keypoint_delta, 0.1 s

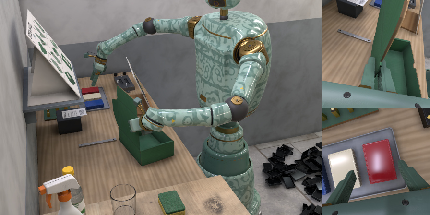R -413 837 1978, -40 91 -11, -25 0 97, 81. L -111 737 1279, -38 54 75, 89 1 45, 8. Base. Camera 917, -1 46 89, 100 2 0

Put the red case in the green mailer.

R498504501 L500500500504500502496500498 B500500500
